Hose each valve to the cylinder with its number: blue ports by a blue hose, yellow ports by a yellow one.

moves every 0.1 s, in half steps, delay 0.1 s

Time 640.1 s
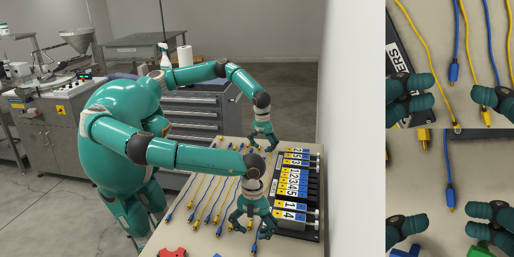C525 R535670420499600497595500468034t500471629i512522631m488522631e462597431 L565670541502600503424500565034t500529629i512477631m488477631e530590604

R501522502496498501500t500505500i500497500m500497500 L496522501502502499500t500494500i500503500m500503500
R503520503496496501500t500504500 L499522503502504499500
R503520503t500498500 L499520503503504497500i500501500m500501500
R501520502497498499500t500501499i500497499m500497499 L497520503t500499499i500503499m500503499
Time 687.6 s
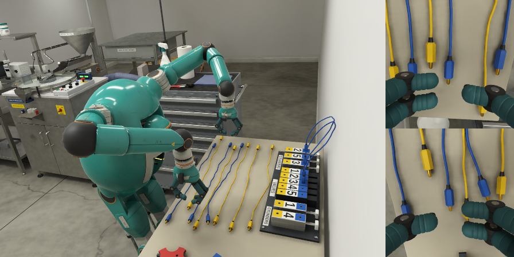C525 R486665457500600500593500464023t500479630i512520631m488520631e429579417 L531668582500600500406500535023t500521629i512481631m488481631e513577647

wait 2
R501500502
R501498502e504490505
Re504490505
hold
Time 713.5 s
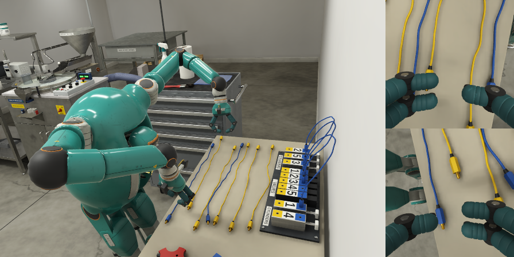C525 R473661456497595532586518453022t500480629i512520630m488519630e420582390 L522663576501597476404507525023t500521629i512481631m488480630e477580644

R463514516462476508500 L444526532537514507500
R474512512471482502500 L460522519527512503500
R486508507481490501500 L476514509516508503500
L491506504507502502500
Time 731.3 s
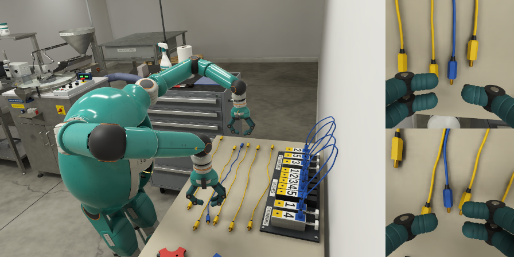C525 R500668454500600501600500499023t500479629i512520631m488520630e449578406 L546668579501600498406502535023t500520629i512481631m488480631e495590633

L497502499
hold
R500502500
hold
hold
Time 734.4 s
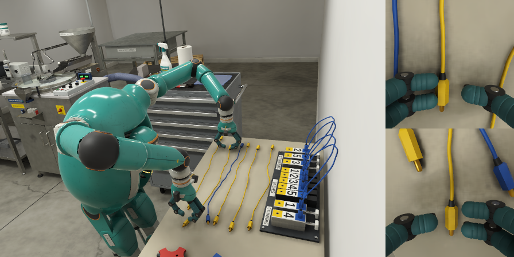C525 R483679453501600500589499454023t500479629i512520631m488519630e444580402 L528682575500600500402500520023t500520629i512481631m488480631e495594634

R542498504498464494500e519498516 L504478500501496502500
R541500502498464494500 L538480505500512500500
R540500504498464494500 L568490511499522498500
R541500506498464494500 L580498515500526500500
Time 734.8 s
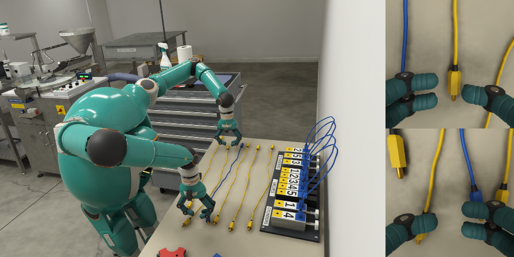C525 R492679454505600499598494480023t500479629i512520631m488519630e448580405 L531679576500600500402500521023t500520629i512481631m488480631e494593635

R538500505498466494500 L578500515500526500500
R522510502499480496500 L548510508500516500500
R506520500 L516518503
R499520498 L501518502
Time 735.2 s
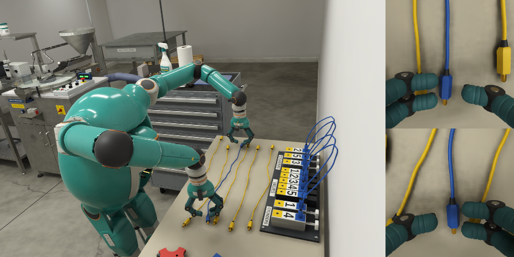C525 R499681455508600500600492500023t500479629i512520631m488519630e451582407 L544680578499600500406499535023t500520629i512481631m488480631e499596631

R497512499 L496512501499498498500
R486506503500510500500 L486506503499490498500
R474502504500520500500 L475502507500484500500
R467500504500524500500e492488495 L469500509500480500500
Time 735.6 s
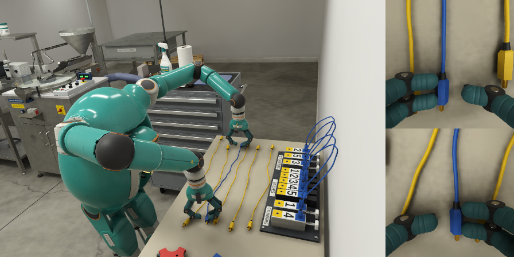C525 R497683455508600499600492495023t500479629i512520631m488519630e451584407 L543683579500600500405500530023t500520629i512481631m488480631e498597632

R469500503500522500500 L471500507502480499500
R490502502493514511500 L490504502510488498500
R510506498486506520500 L509506496516496498500
R515510499489500515500 L514512497513500500500
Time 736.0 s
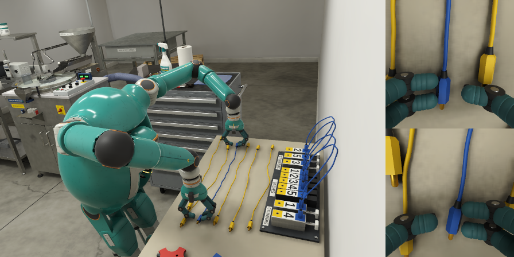C525 R492683455503600495598496482023t500479629i512520631m488519630e452583407 L539683580501600505402500520023t500520629i512481631m488480631e496596633

R506512500496500506500 L506516500
R500514500 L500518500
R498516501i500500501 L497520499
R498516501t500500501 L497518499
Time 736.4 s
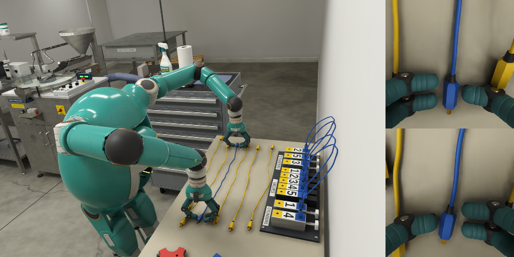C525 R494685455499600491598499481022t500480629i512519629m488519630e456584411 L540685580502600509402500520022t500520629i512481630m488481631e499598631

R498516501 Li500499502
Rt500500501i500501502m500499500 Lt500501502
Rt500502500i500499501m500498499 Li500498503
Rt500504500i500498501m500496499
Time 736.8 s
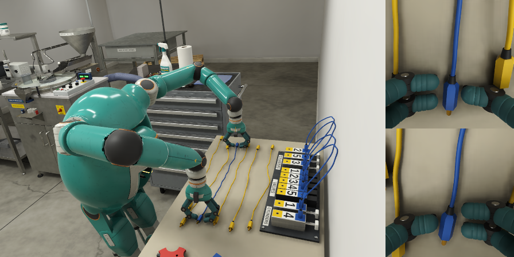C525 R494685455499600491598499481021t500480628i512519628m488519630e456585411 L540685580502600508402500520021t500520628i512482629m488481630e499598631

Rt500504500 Lt500501503i500498504
R498512501
R500502500t500501501 L498510501t500502503i500497504
R500494500500500500500t500499502m500501501 L498506501t500502503i500497504
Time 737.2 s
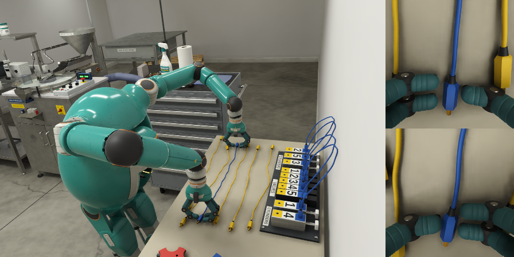C525 R494685455499600491598499481015t500484626i512518627m488515629e456585411 L540685580502600508402500520021t500520628i512482629m488481630e499598631

R500492500500508500500m500502501 L500500500
R501494502500516500500t500496502i500502502m500504501 L497496499t500502503i500496504
R501496502500522500500m500504501 L497498497500502500500i500496504
R500500500500524500500t500497501e503494507 L497502497500504500500t500501501
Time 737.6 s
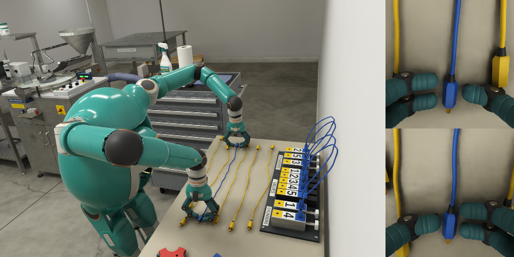C525 R494684455498600492596499473018t500482629i512518630m488517630e456584411 L540684580501600508402500520023t500521631i512480632m488481631e499598631

R500504500500520500500 L497508497t500500499
R501508502500516500500 L499514498t500499498i500498501
R498516501 L497518499i500499501
R500518500 L497520499501502502500
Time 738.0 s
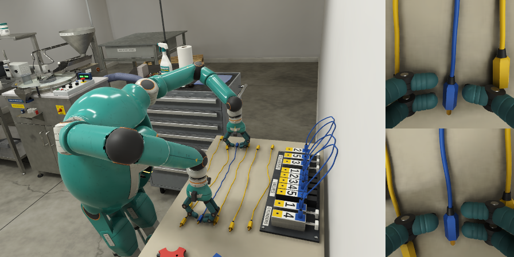C525 R494685455497600492592499460021t500480629i512519630m488519630e456584412 L540684579502600508402501521023t500521630i512481631m488481631e499598631

Li500498502
R499516498t500499502 L496518500
Ri500501503m500500501
R499516498499500503500t500499503
Ri500502504
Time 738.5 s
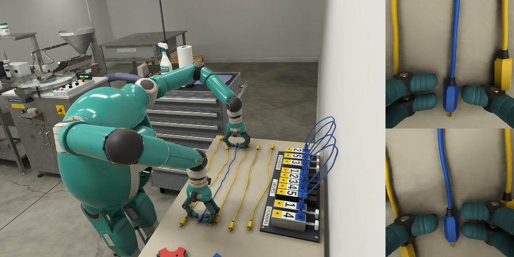C525 R494685455498600492592499460021t500480628i512518628m488519630e456584412 L540685579503600508402501522022t500520629i512481629m488481631e499598631

Rt500503503i500499503m500497501 Lt500497501i500502503m500504500
Rt500504502i500497503m500496501 Lt500496501i500504502m500505500
Ri500497502m500496501 Li500504501
Ri500497502m500495501 Li500504501m500505500
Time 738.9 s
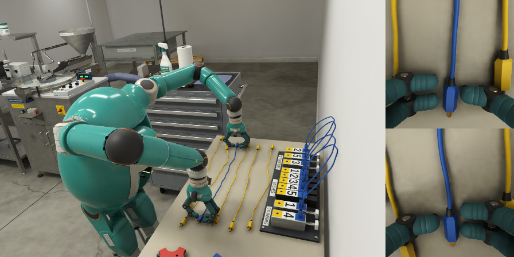C525 R494685455497600492592499460019t500481628i512518629m488518630e456584412 L540685579503600508402501522020t500519628i512481629m488482630e499598631

R497516499t500502502i500497502m500495501 Lt500498502i500503502m500504501
Ri500497502 Li500503502m500504501
Rt500497501i500497502m500501500 Lt500503502i500503502m500499501
Ri500497502 Li500503501
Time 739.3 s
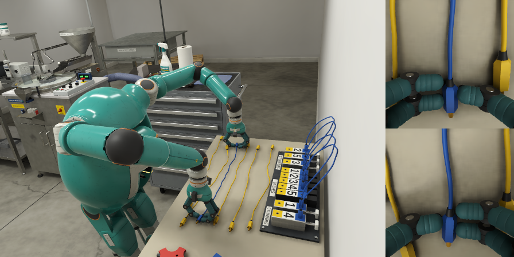C525 R494685456497600492592499460012t500485628i512514629m488513630e457584412 L540685579502600508402501522012t500516628i512486629m488487630e499598631

Ri500497502 Li500503501
Li500503502
Ri500498502 Li500503502
Ri500498502 Li500500502
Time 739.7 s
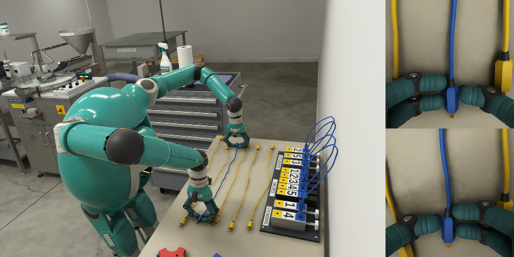C525 R494685455498600492592499460012t500483627i512510628m488513630e457584412 L540685579502600508402501522012t500517628i512489629m488487630e499598631

Ri500501502 Lt500492497i500503499m500506497
Rt500507498i500497500m500495498 Lt500485492i500509495m500513493
Rt500515493i500491496m500488494 Lt500479487i500514492m500518490
Rt500521488i500486492m500483490 Li500515492
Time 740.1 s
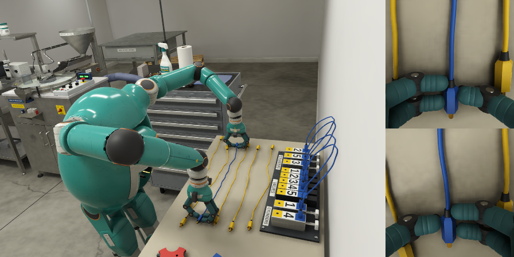C525 R494685455498600492592499460011t500483627i512509628m488513629e457585412 L540685579502600508402501522008t500514627i512491628m488488629e499598631

Ri500485493m500484491 Li500515493
Lt500482489
R497512499 L497512503
R497504499t500518489m500483491 L497504503t500481488i500516492m500517490
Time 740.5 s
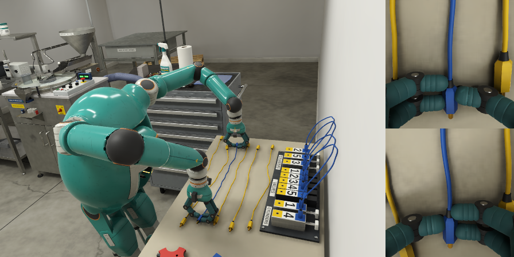C525 R494685456498600492592499460006t500487626i512509627m488512629e457585412 L540685579503600508402501522006t500513627i512491628m488489629e499598631

R497494499 L496494501
R498484501 L497484499
R501476504t500519488i500483491m500482490 L499476496t500481487i500517489m500519489
R503474507 L498474494
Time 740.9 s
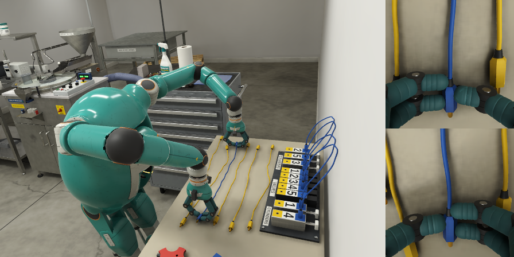C525 R494683456497600492592499460005t500488627i512509629m488512630e456584412 L540683579502600508402500522005t500512628i512491630m488489629e499597631

R502476510 L498476490
R504478511t500520485i500482488m500481489 L498478488
R504480511 L496480491
R500490506 L498490494
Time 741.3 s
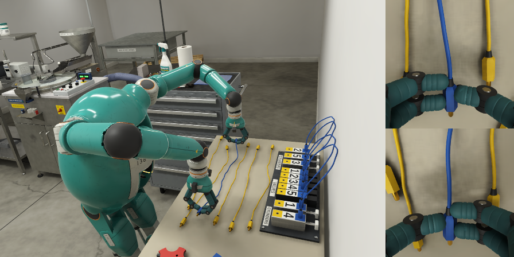C525 R495677458497600491592499460005t500488628i512508630m488511630e456580412 L539677577502600508402500522005t500512628i512491630m488489629e499595631

L499498498
hold
Rt500520486i500483489m500482490
Rt500517489i500485491m500485492
Rt500515490i500486492m500486493
L500504500
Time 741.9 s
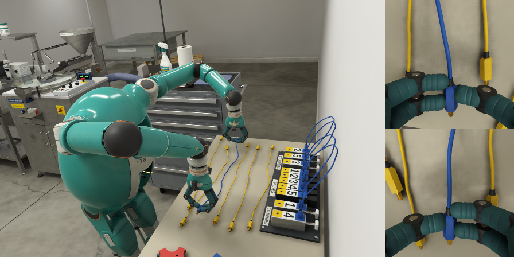C525 R495676458497600491592499460005t500488629i512508630m488511630e456580413 L539676576502600508402500522005t500512628i512491630m488489629e499595631

Rm500485492
L500504500
hold
hold
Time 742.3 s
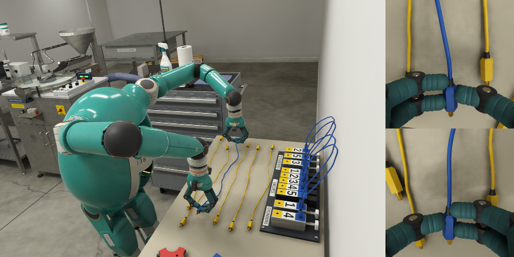C525 R495676458497600491592499460005t500488629i512508631m488511631e456580413 L539676576502600508402500522005t500512628i512491630m488489629e499595631

hold
R511488496507504495500 L506492500493496498500
R522474492515506488500 L516480496483492494500
R539458483526510479500 L529466491471484490500
R552450478537512473500e440496448 L540458487462480489500
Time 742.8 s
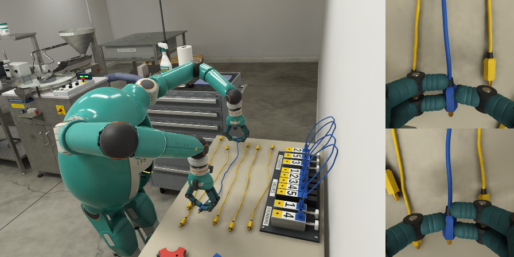C525 R497673457501600497591498458005t500488629i512508631m488511631e453579410 L541674576504600502402503519005t500512628i512491630m488489629e497594633

R565446474549512471500 L553452482455478487500
R571450473557510470500 L559452480452476486500
R577456471563512468500t500517488i500485490m500485491 L566452477449474485500e478486515
R576466474565514467500t500519487i500483490m500483490 L567460475449476485500e486492507
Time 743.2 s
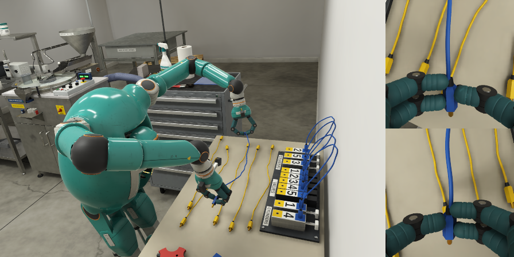C525 R511662454522593530586496449005t500488629i512508631m488511631e439582398 L552664571515595472401515499005t500512628i512491630m488489629e491590638

R577474478563518463500t500521485i500482488m500481489 L569464474451476484500
R577482482555524460500t500522484i500481487m500481488 L569472472451476484500
R575484489542532452500m500480488 L572472471451474484500
R573496496530538448500t500522483 L574482470449474485500
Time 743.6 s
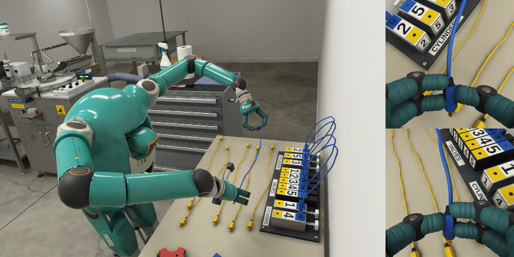C525 R529655450549562562578501437004t500488629i512508631m488511631e431600391 L567656564532576444406521475005t500512628i512491630m488489629e490591639

R573502500518540446500 L575488467449476485500
R570504506510540447500 L577492465451476484500
R567504509508536452500e516606537 L578494462451474484500e518614480
R566504511510530464500 L573498460452472486500e514630469
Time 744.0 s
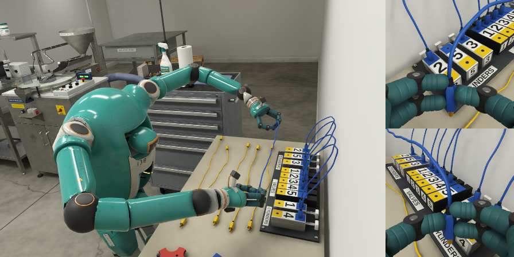C525 R546653449583526549554487417004t500488629i512508631m488511631e430619392 L584652556551547428415517451005t500512628i512491630m488489629e494603637

R569508530513532482500 L554508445463466486500
R572516554514536497500e591490554 L534520421476460488500
R571512565514538508500e603470564 L519516409487458488500
R565522565513538517500 L511522417492458490500
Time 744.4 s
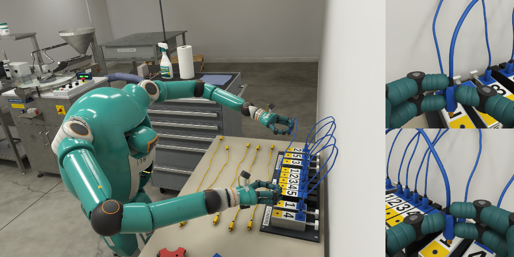C525 R561653455596508528529488405004t500488630i512508631m488511631e442629403 L597652543572522434431508428005t500512628i512491630m488489629e500620628

R562520556508536510500 L517524432494460489500
R559526542504534500500e561536595 L525528446495466491500
R550524526502530495500 L528524460496472491500e519556431
R537520514502524493500 L524516474497480493500e509550443
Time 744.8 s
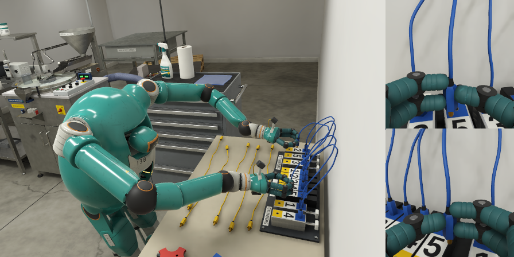C525 R574657465599513506506495400004t500488630i512508631m488511631e460630421 L600657529587513453452507413005t500512628i512491630m488489629e510624611

R519510506500514494500t500521484i500481487m500481488 L515510488499488496500e503528469
R506502504t500518487i500484490m500483490 Le502508489
Rt500517489i500485491m500485491
L501498502499500498500
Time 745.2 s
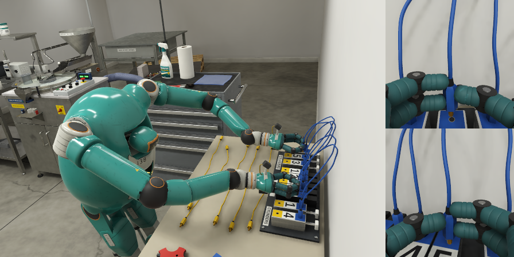C525 R581660467599509491491496400004t500488630i512508631m488511631e464635431 L605659524593508465464508407005t500512628i512491630m488489629e511630604

hold
hold
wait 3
L502498499
hold
